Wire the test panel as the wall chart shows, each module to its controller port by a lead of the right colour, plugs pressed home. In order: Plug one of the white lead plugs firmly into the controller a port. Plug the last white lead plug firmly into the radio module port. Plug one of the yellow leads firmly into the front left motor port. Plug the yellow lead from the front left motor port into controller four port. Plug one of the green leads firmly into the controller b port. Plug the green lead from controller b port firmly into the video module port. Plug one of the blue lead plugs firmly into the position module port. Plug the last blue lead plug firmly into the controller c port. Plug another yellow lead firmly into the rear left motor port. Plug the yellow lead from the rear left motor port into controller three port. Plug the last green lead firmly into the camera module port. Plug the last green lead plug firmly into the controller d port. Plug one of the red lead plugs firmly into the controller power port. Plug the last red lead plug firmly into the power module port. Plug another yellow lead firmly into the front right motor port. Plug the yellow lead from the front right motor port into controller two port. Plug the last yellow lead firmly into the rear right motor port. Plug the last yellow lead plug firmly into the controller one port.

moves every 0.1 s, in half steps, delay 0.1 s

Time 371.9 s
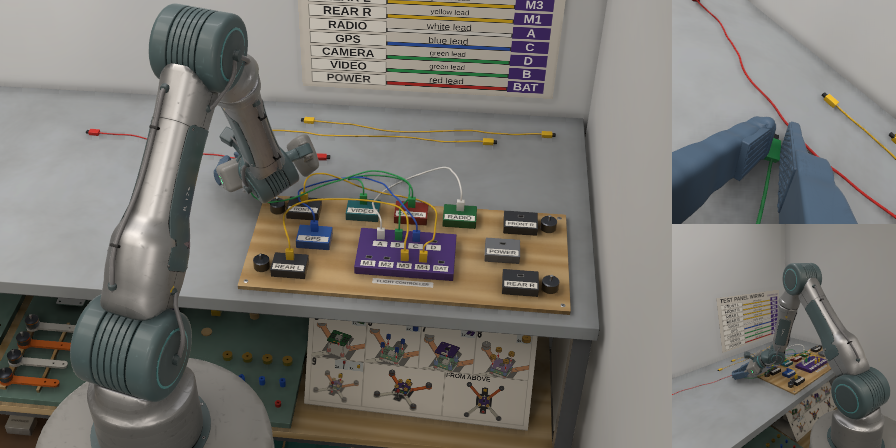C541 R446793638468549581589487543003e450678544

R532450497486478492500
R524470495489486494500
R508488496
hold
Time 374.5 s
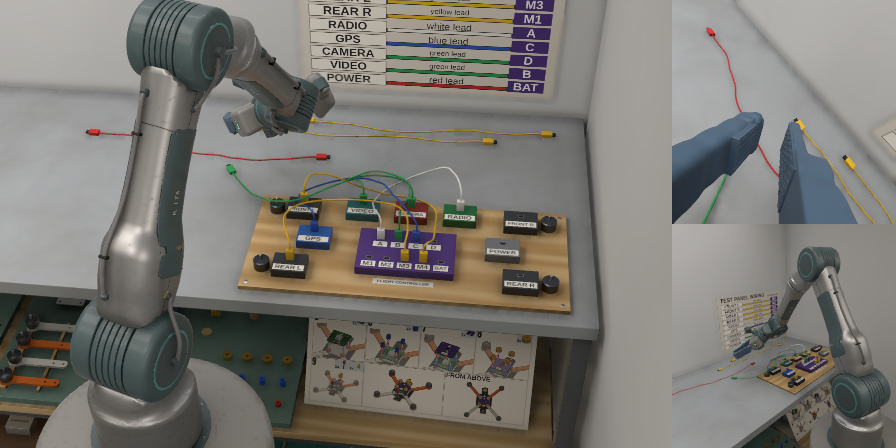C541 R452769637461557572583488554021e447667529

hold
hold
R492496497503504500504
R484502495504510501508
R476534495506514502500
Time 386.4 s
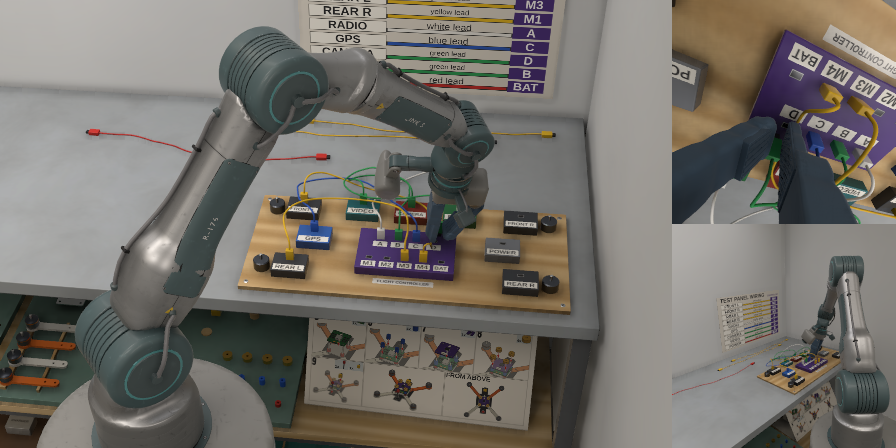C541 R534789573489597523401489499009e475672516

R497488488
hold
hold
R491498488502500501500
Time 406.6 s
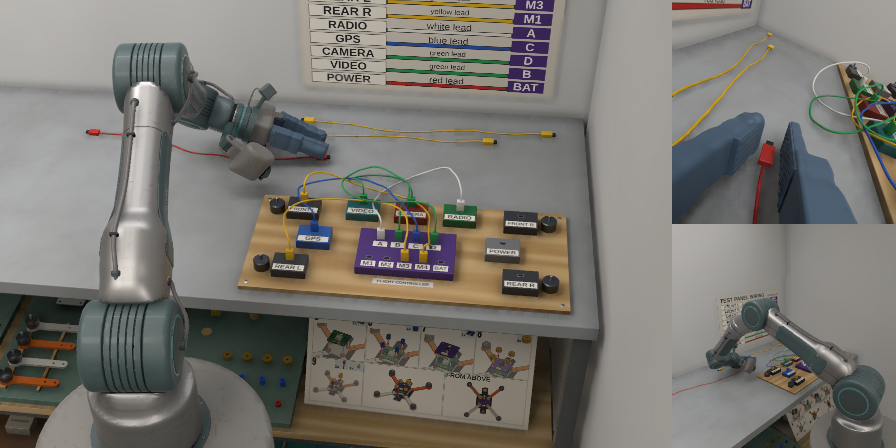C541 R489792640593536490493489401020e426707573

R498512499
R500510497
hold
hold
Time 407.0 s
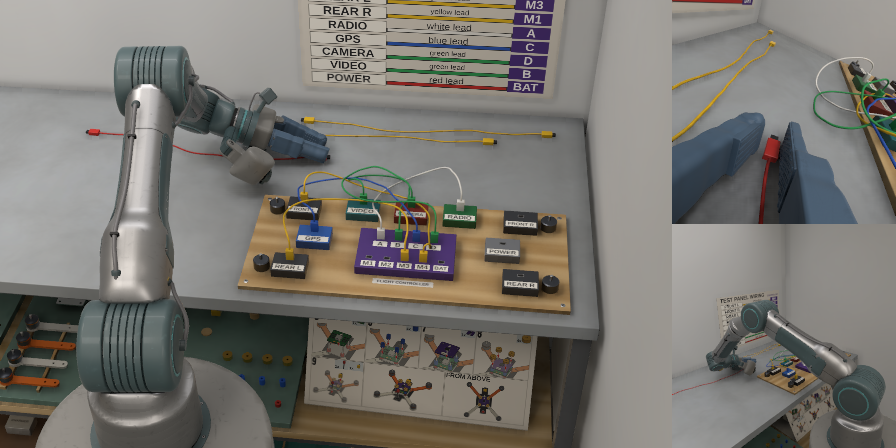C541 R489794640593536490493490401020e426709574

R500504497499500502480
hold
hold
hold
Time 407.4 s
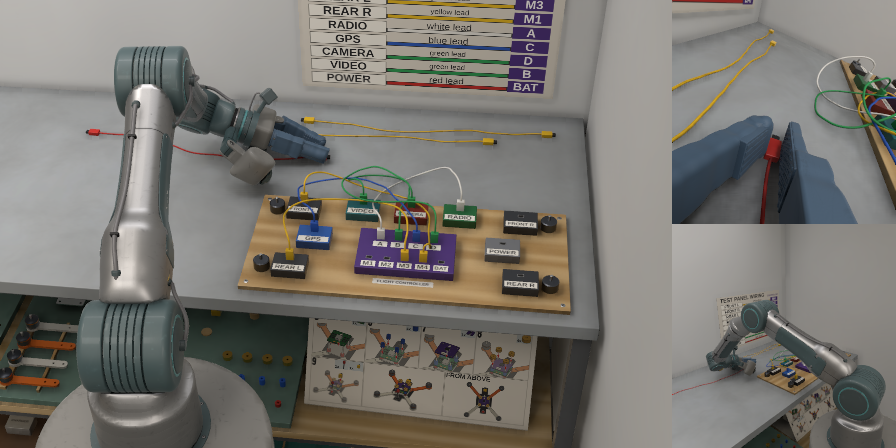C541 R489795640593536490494490401011e427709574

hold
hold
hold
hold
R501478496499504504500
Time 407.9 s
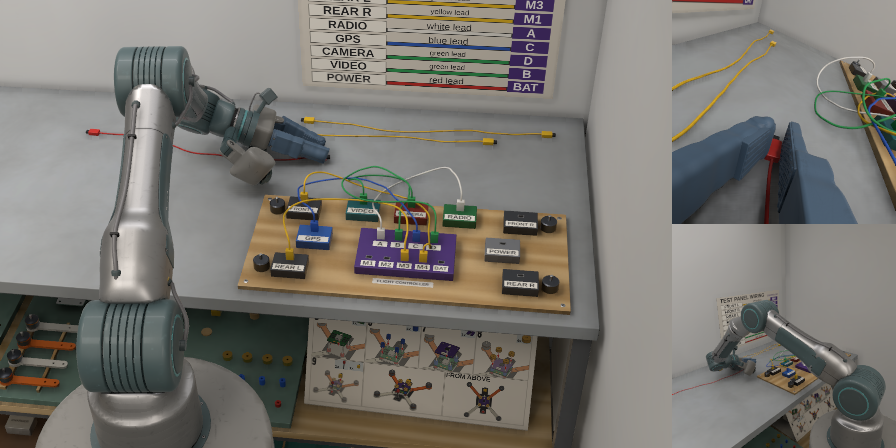C541 R489795640593536490494490401010e427709574

R509454494503508510500
R529434492506516519500
R552432484505524526500
R574436481506528532500
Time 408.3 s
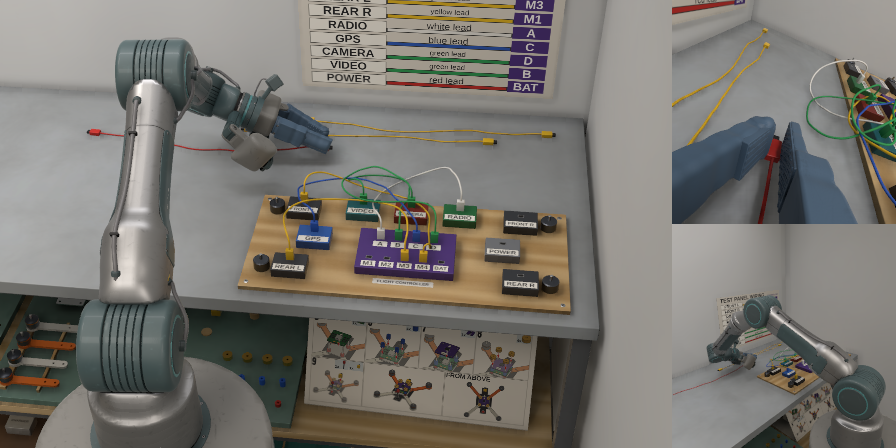C541 R492787639589543485488491401010e429704571

R587444475509530534500
R591452469512530534500
R591456463513530532500
R589460459515532534500
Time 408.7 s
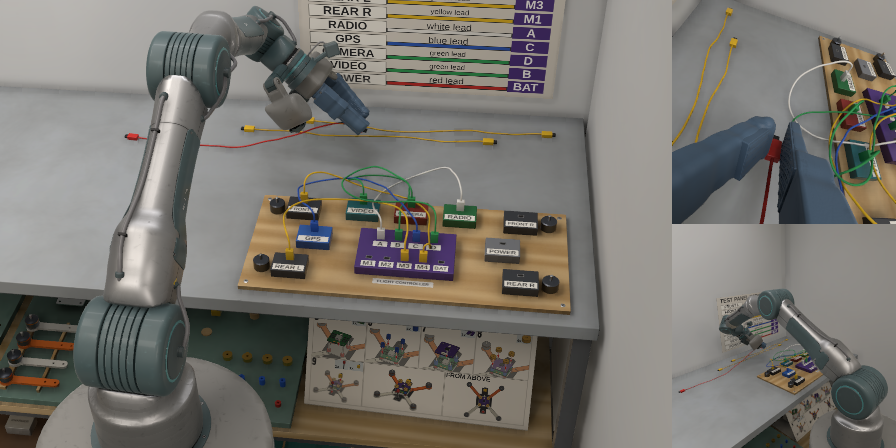C541 R510776634571565471469491405010e443700567

R585464454516534532500
R581468449519534532500
R575472444521534531500
R569476439523534530500
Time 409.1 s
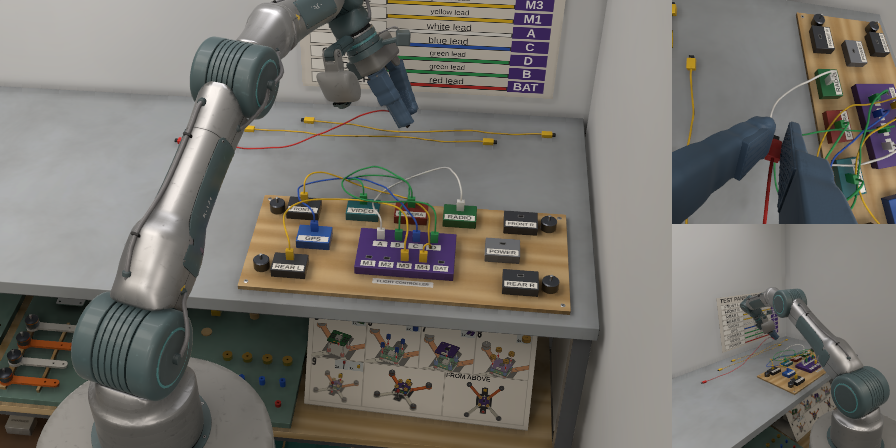C541 R528768625544583465448492415010e460702562

R562478434525534529500
R553480430527534528500
R545482424528536526500
R533486420529538525500
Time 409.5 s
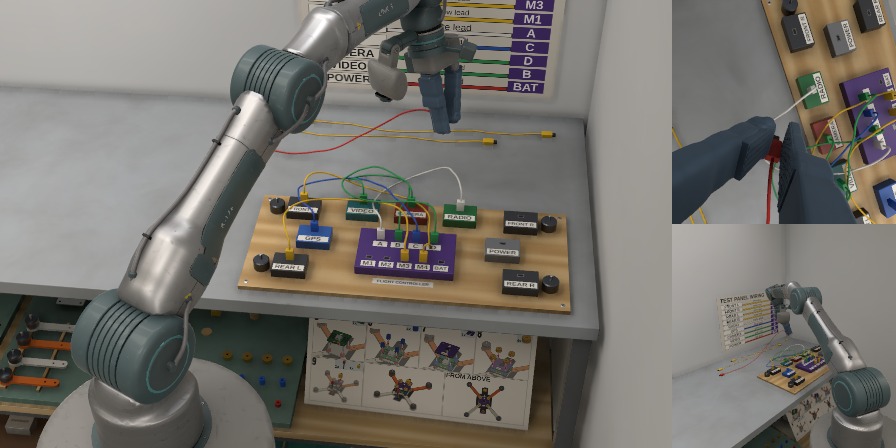C541 R542764612516595474430493429010e475700552

R524492415530538523500
R513494410532538521500
R504498408532538517500
R492504404530538513500
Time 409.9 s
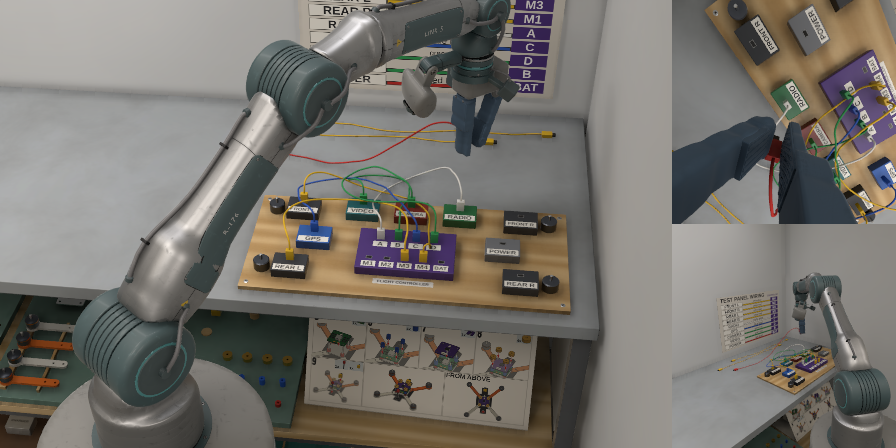C541 R548763594494600495414493450010e481688534

R482512401529538512500
R472520398521536508500
R463532399515536504500
R456546409506536502500
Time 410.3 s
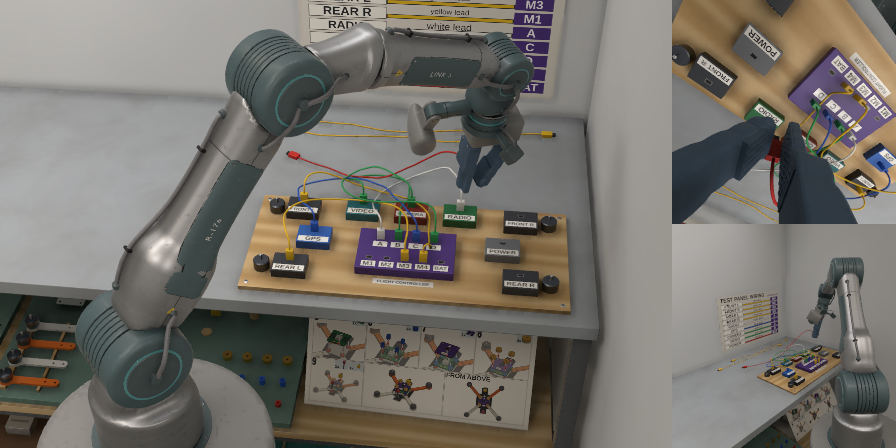C541 R545766574488597519404493475010e476673514

R456558422502532501500
R467568450499522502500
R480568477499514502500
R489558492497508500500
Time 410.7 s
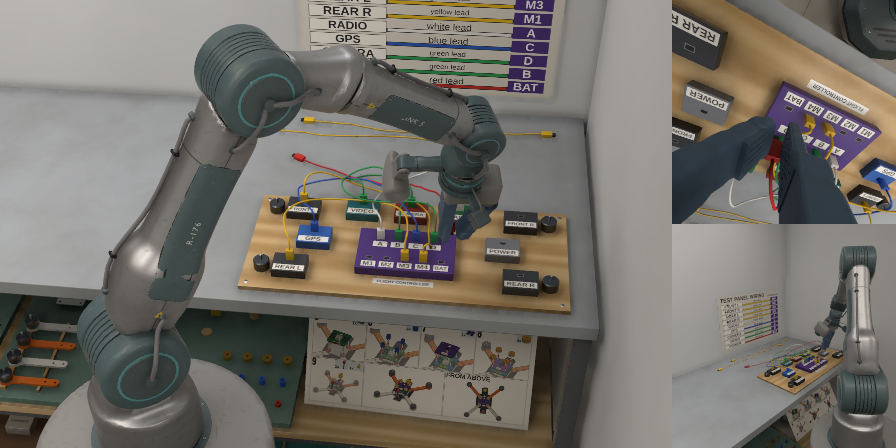C541 R537778558492597525400493497010e469666506

R491540496
R494518498
R496504499
hold
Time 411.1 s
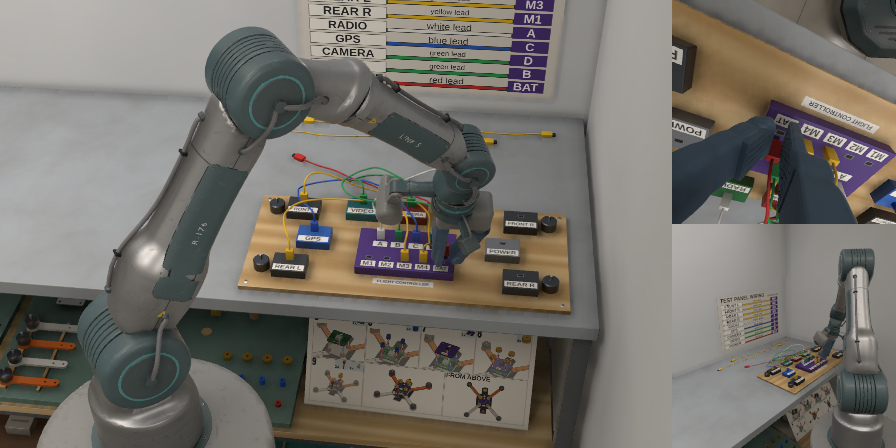C541 R535788557493597524400493501010e472668507

hold
hold
R494502498
R490508500503500500500
R493508500
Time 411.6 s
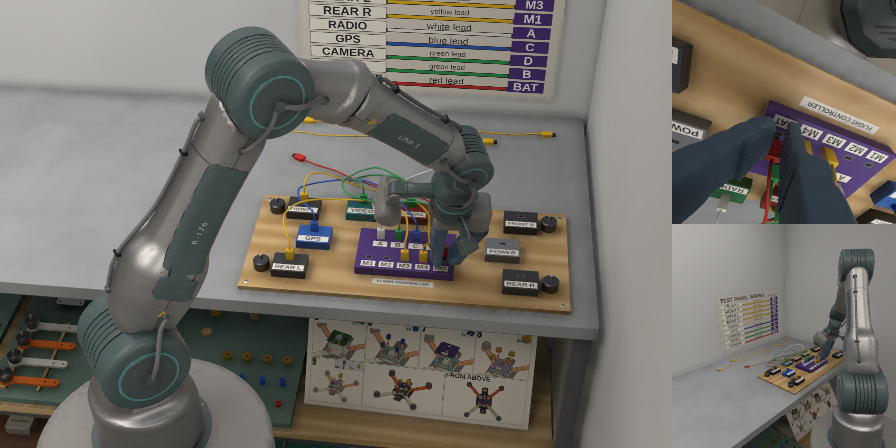C541 R534789557493597524400493501010e472668507

R497506498
R497506498
R496506499
hold
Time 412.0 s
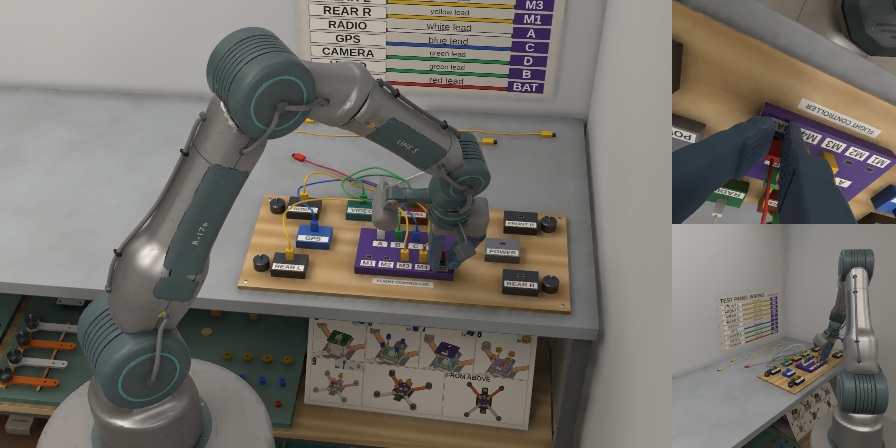C541 R534790557493597525400493501010e472668507

R496502499
R498502499499500502500
hold
R498502499497500500500
R498504499497500500500
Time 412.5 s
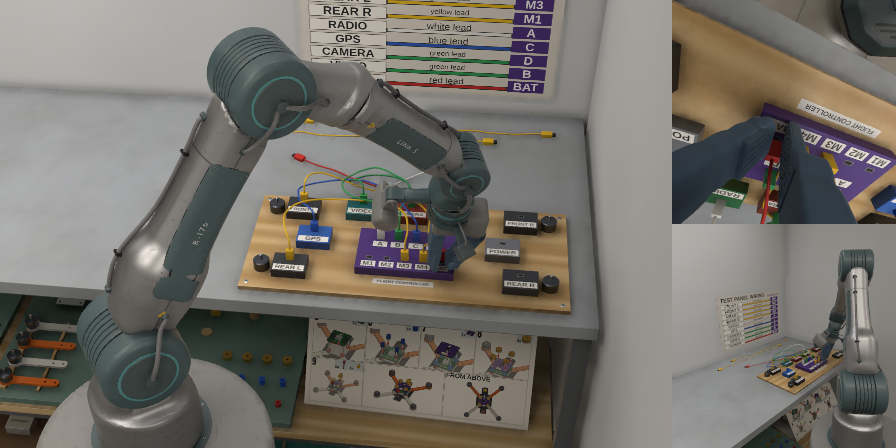C541 R534791557493597525400493501010e472668508

R498504499497500500500
R498502499
hold
hold
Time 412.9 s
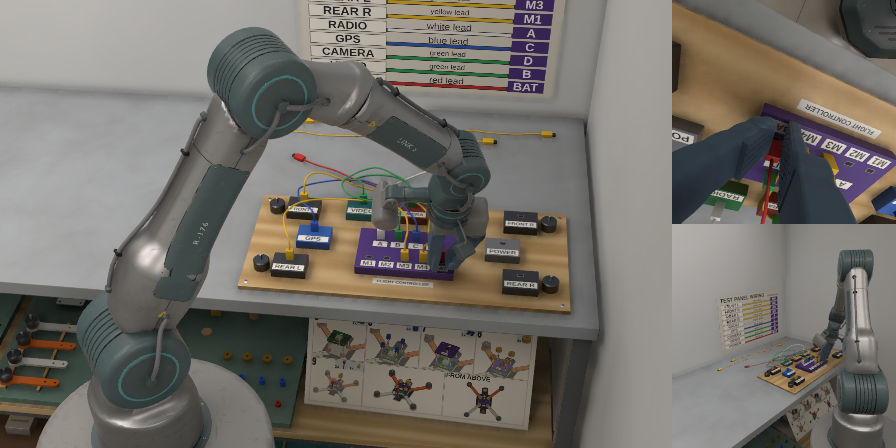C541 R534791557493597523400493501010e472669508

R497504498500494500500
R497506498500490500500
R497508498499502502500
R496508499499516502500
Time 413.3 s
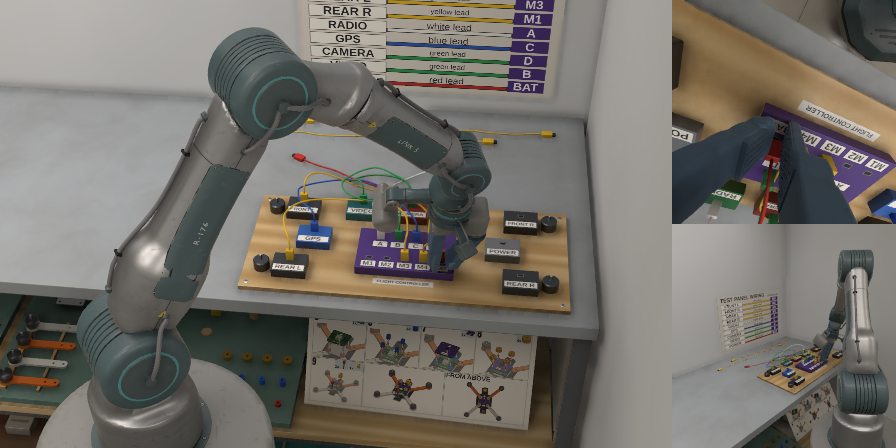C541 R534791557493597524400493498010e473669508

R496508499499510502500
R497506498499496502500
R497504498
R498500499501496498511
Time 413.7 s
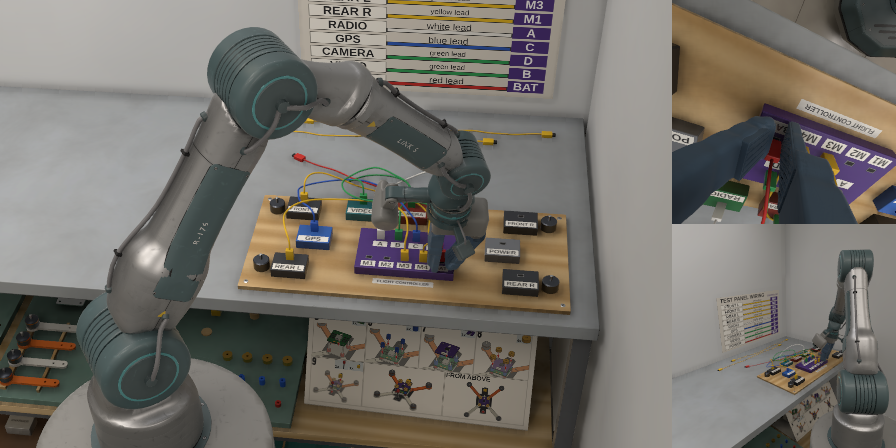C541 R534791557493597523400492501010e472669508

R498498499
hold
hold
hold
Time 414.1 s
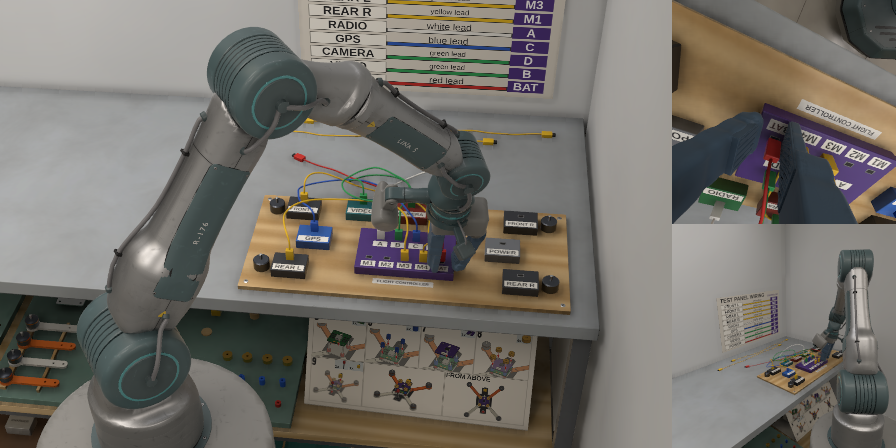C541 R534791557493597524400493500021e472668508

R497498498
R494498498497502500500
R494496498487504500500
R496494499474504501500
R497492500467506500500
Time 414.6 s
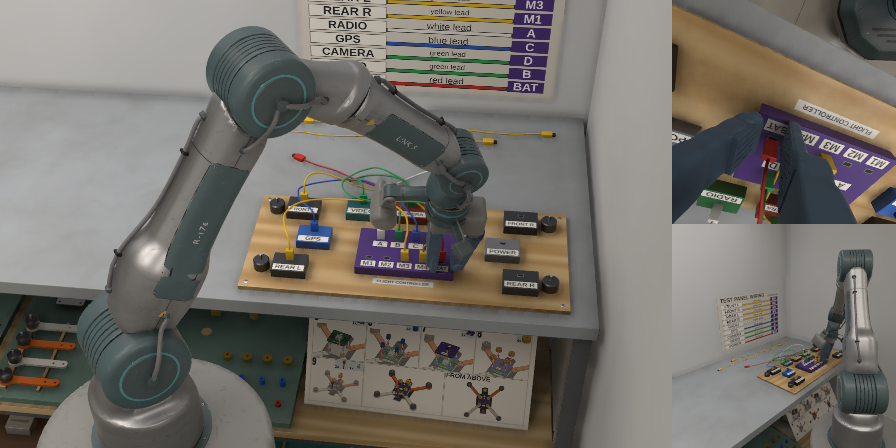C541 R533791557493598520400493502021e472668509

R499492502466506499500
R500494500467506500500
R500494500470506500500
R501496498480504500500
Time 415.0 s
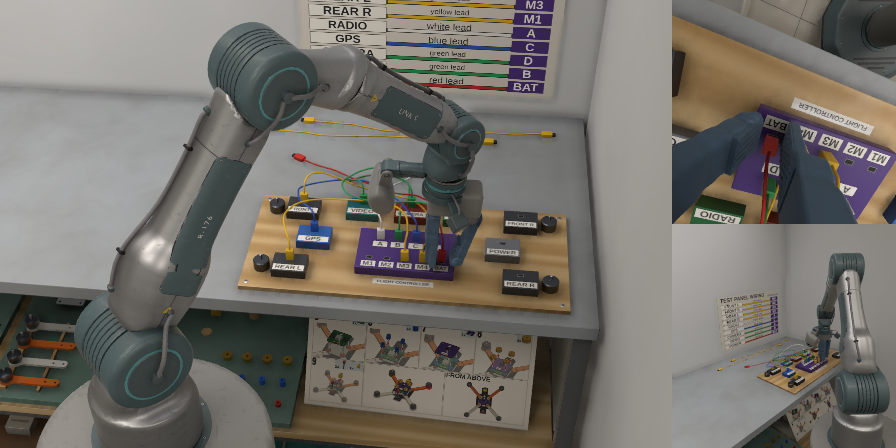C541 R533790558493600496401494508021e472671516

R501496498
hold
R500498497
R500498497500500500479
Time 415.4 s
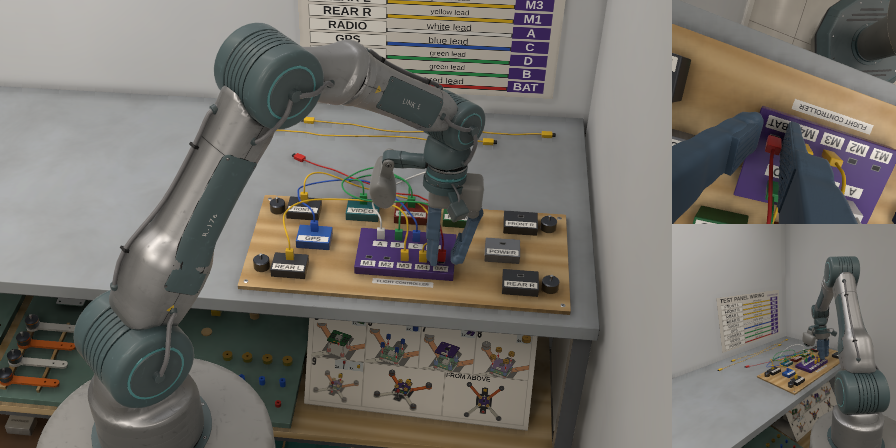C541 R533789558493599487401495510021e473673519

hold
hold
hold
hold
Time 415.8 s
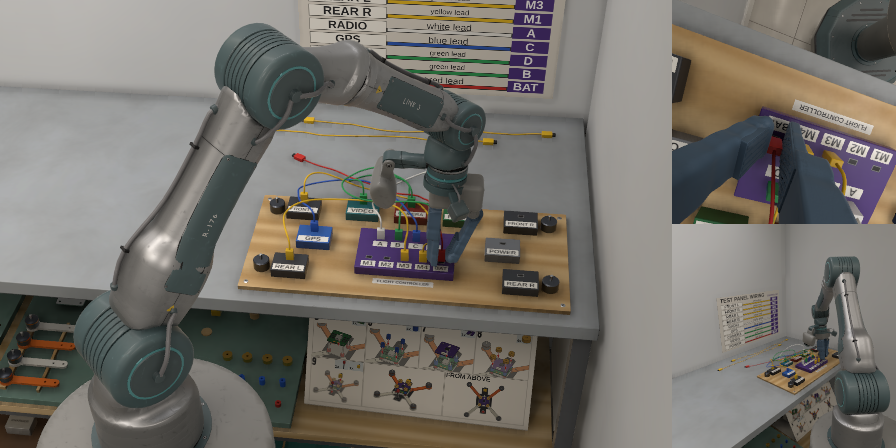C541 R534789558493599487401495510011e474673519

hold
hold
hold
R498500496511500498500
R499500494520500500500
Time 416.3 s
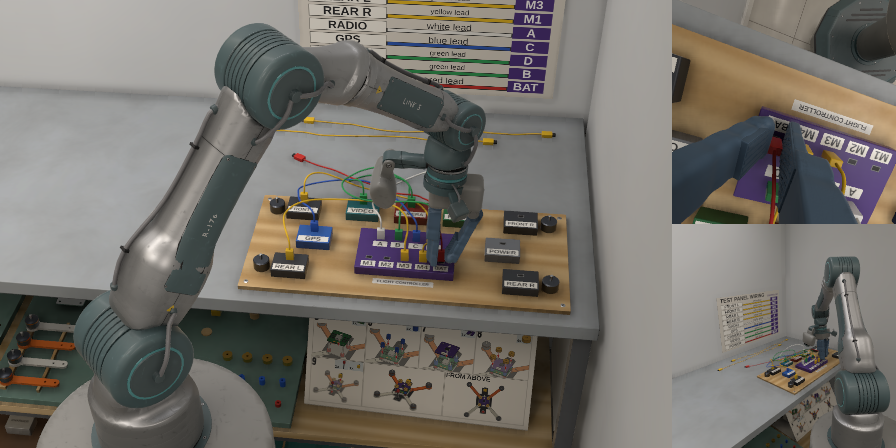C541 R533790558493599487401494510011e474673519

R499502494521500498500
R498504493516500499500
R498504496
R498508496
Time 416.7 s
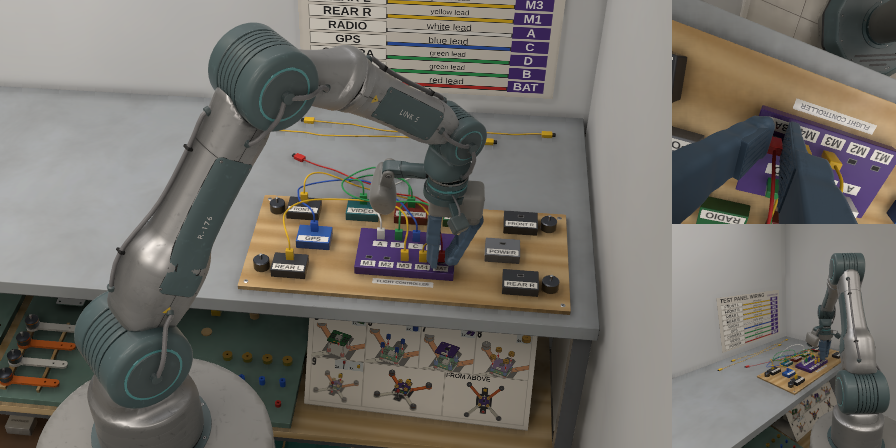C541 R533790557494600501401494509011e472670514

R495518496496500502500
R492528494495500504500
R490536493494500505500
R490542493
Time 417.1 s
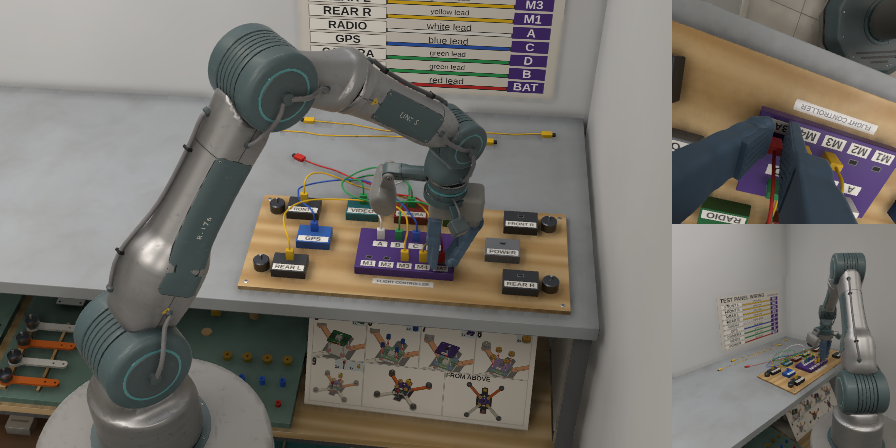C541 R533790557494600501401494510011e473671515

R490538493
hold
hold
R494518495498500503500
R498502496500500500510
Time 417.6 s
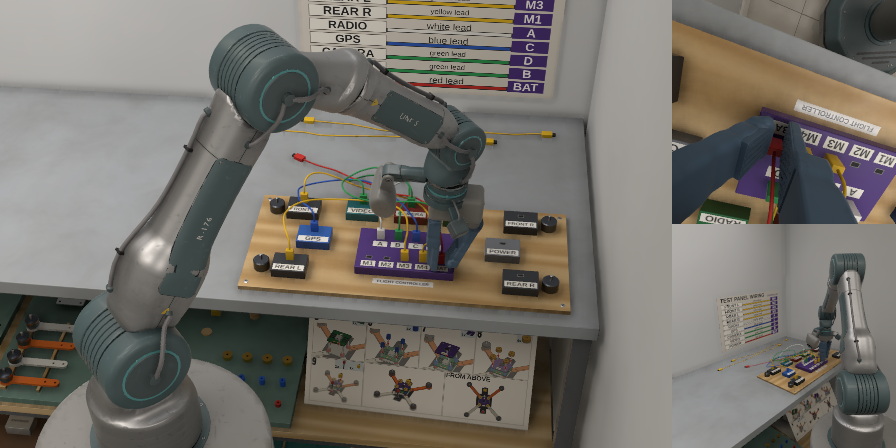C541 R534791557494600501401494510011e473671515

R500498497502500501508
hold
R500498497500500500500
hold
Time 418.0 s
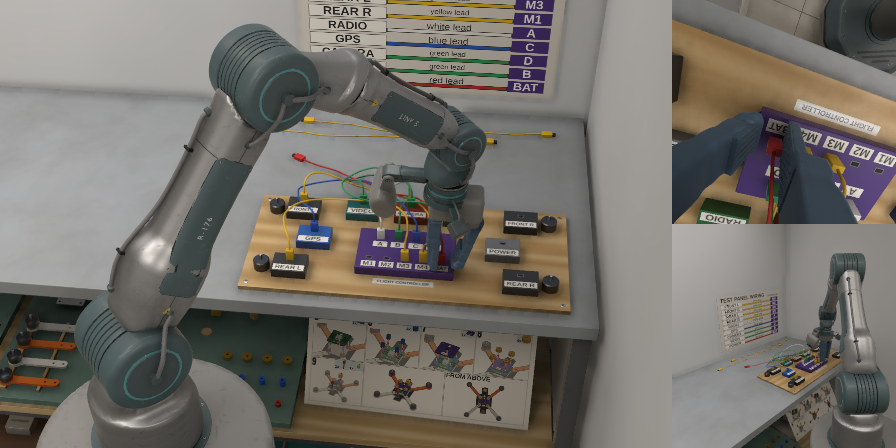C541 R534791557494600502401494510021e473671514

R497496498
R497492498
R497476498
R497460498
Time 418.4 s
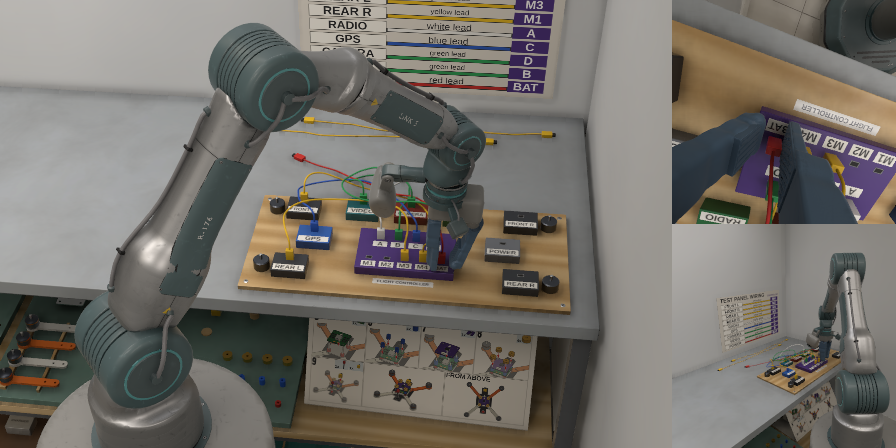C541 R533791557495600502401494510019e472671514

R497442498
R498432499
R500428497
R500432497
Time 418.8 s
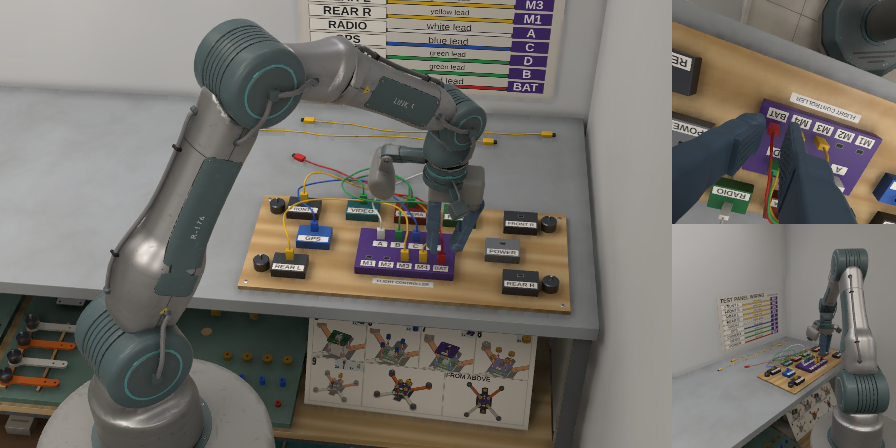C541 R533780557495600502401495510019e468667511

R500440497
R498454499
R498474499
hold
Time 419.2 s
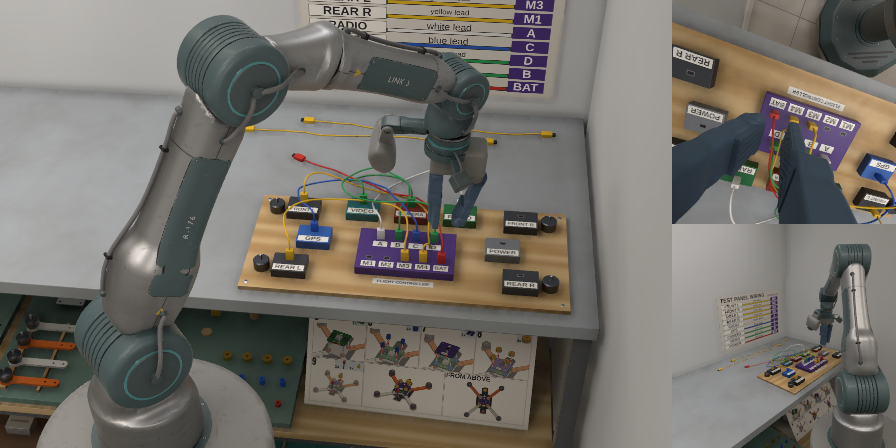C541 R533767557495600502401495510019e464665509

hold
R498498496
B500499500
B497492500
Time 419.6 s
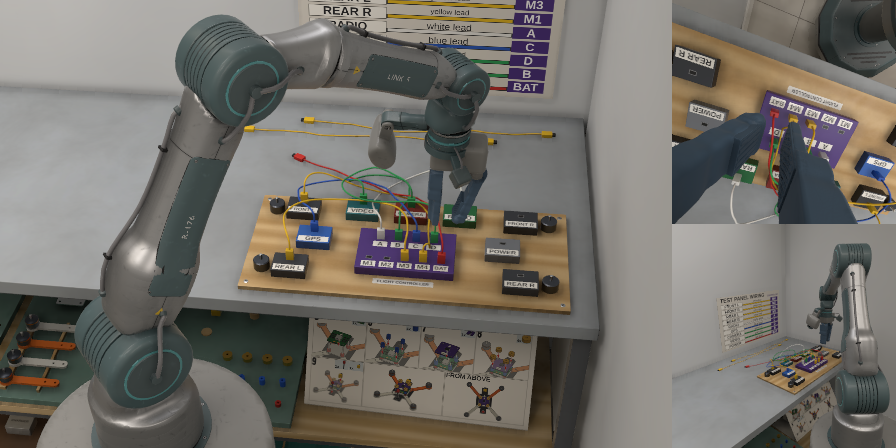C541 R533767557495600501401494510019e464664509

B491479500
B485464500
B481454500
B479450500
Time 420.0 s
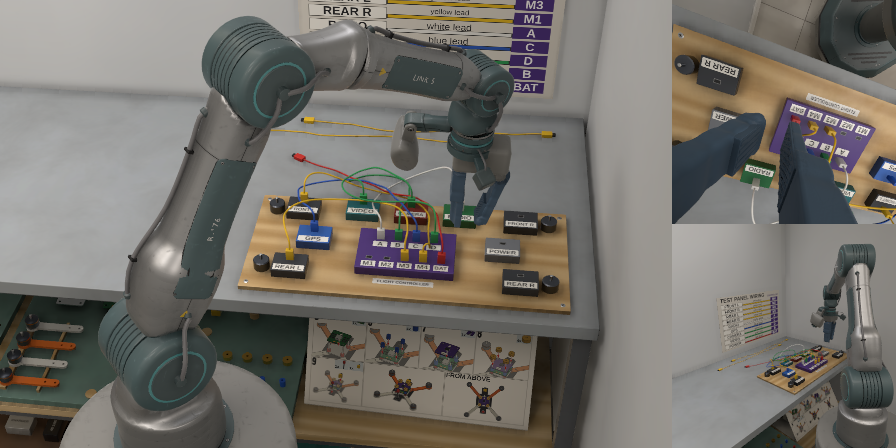C541 R545767555495600501401495510019e473664507

B480452500
B483459500
B488471500
B494486499
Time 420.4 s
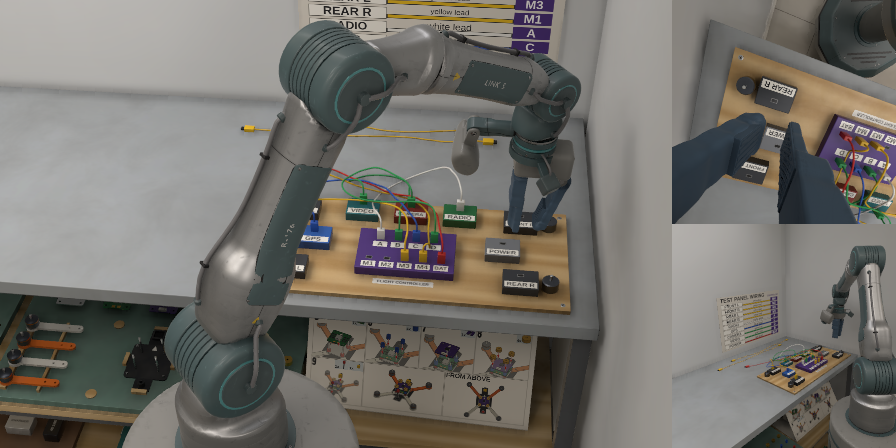C541 R566767552494600501401494510019e494664504

hold
R496496499
hold
hold
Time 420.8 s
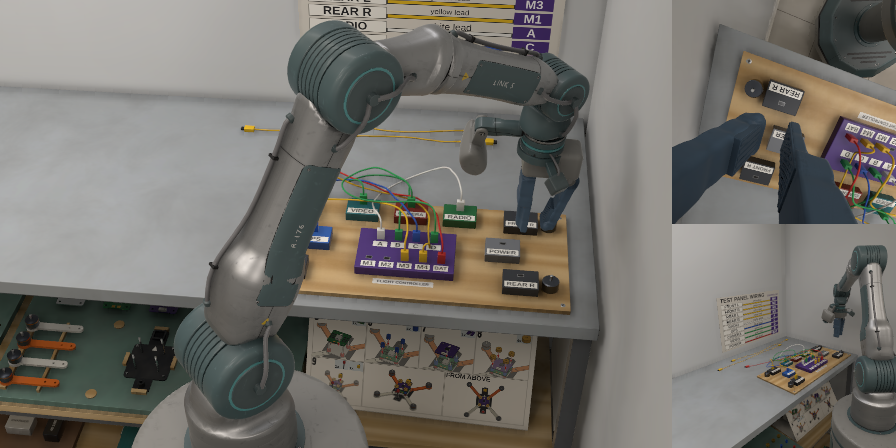C541 R567766552495600501401495510019e497664503

hold
hold
R491480506500512500500
R481466516500526500500
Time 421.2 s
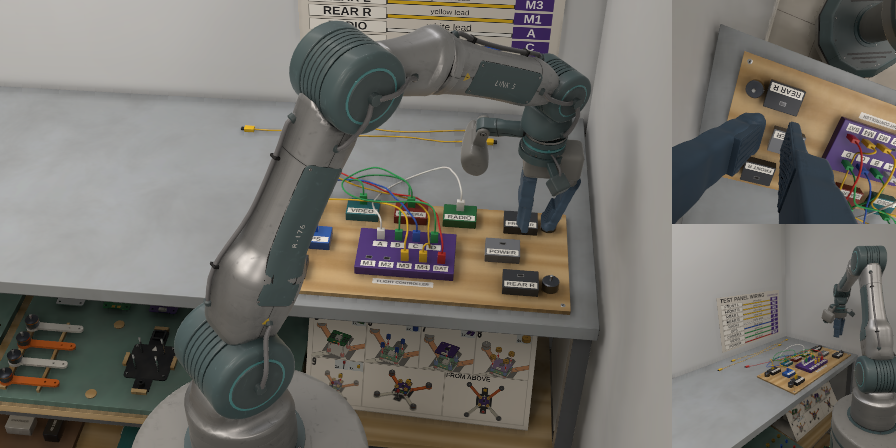C541 R567766552494600501401494511019e498664503

R465468533500538500500
R449480551500544500503
R435490563495546504500
R428496566490546507503
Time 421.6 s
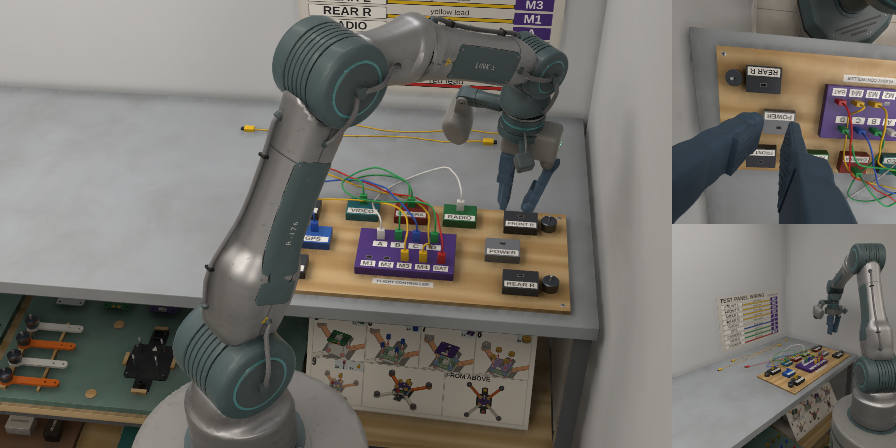C541 R559761561495600502408495539022e493663504

R425504569486544512500
R423508572484544515500
R420510572483544520500
R420510572484542521503
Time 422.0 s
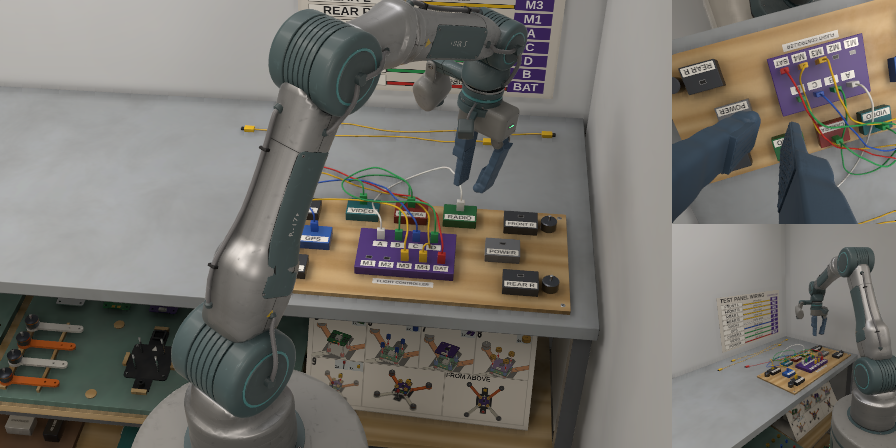C541 R543762576486599493427495568024e492665513

R419512574485542524500
R418516576486542525500
R418518576489540527500
R416516574490540530500
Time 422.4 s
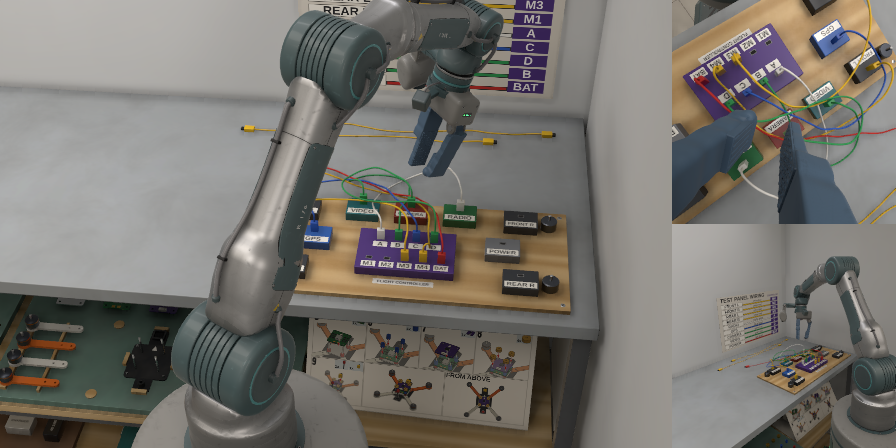C541 R525766593467594488452494588027e494673526

R418518576493540532500
R419520577496542532503
R419520577497542533500
R421520578500540533500
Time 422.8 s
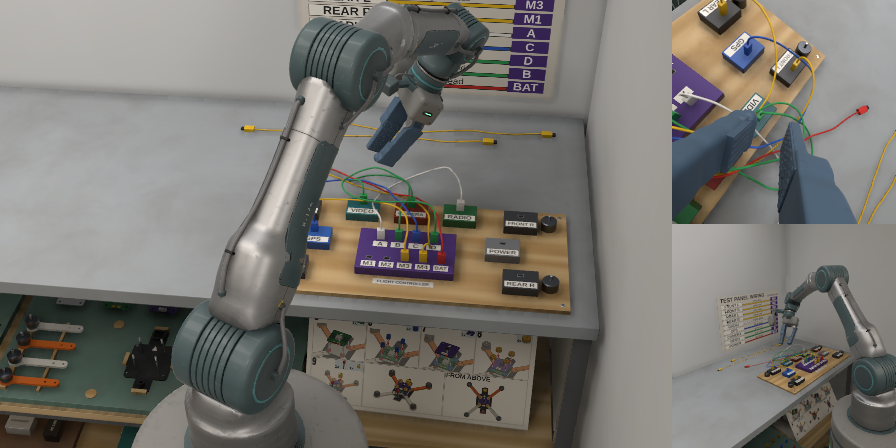C541 R508770609445583496482493598027e496681536

R424522578503540532500
R426524577505542534500
R430526575508542536500
R432526574512542534500
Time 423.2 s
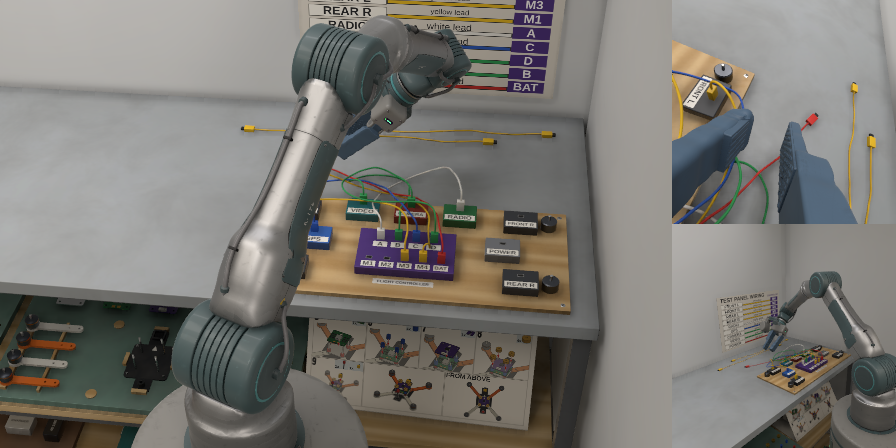C541 R492776626428568515513492599030e496686543

R437528570513542532500
R445530563514540531500
R455534553515538529500
R469536541516536525500
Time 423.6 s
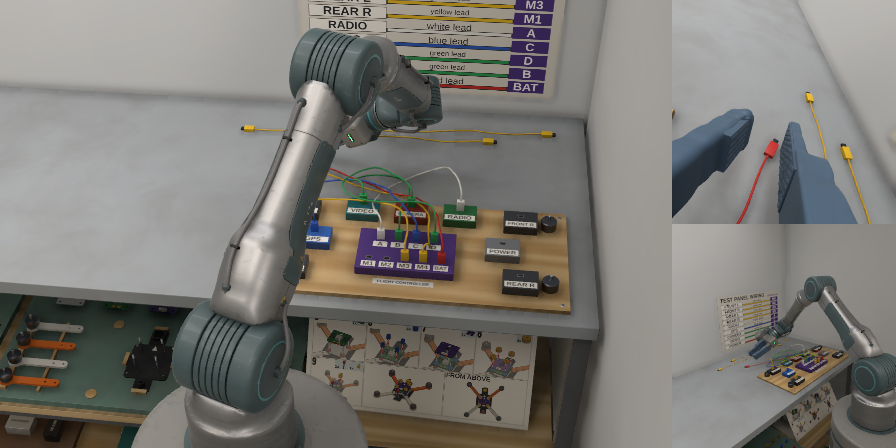C541 R478782641423548541542491590030e495691548

R485538524514528515500
R497534508510516507500
R501520498
R501506498502502501500
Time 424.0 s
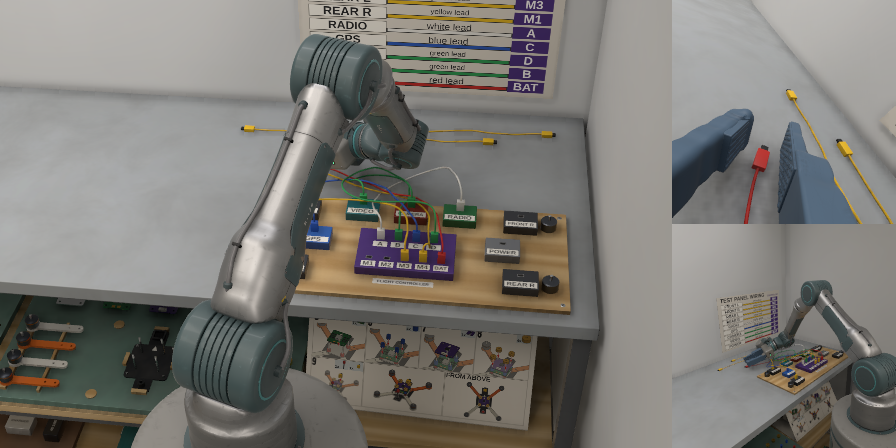C541 R475790646426536557557489581030e495695552

hold
hold
hold
R496502492500502500491
R493508490500504500500
